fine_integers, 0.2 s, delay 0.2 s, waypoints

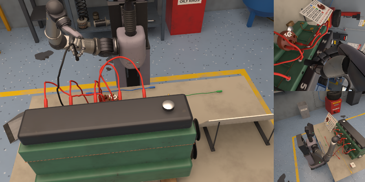R 416 -264 467, 60 -20 -77, 28 96 -3, 7, tips 14 37 103, 18 56 106, 5 57 107, -9 32 49. Base. Camera 1282 -71 1102, -69 5 -72, 11 99 -4
41605,-26413,46680,3331,24404,-1571,745,1364,3651,10322,1844,5645,10629,521,5665,10711,-860,3167,4946,0,0,0

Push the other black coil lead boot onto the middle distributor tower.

41763,-26458,46619,3438,24407,-1614,0,1474,5441,9457,1737,4601,10342,515,4518,10264,-863,3236,5103,-1465,3324,-8
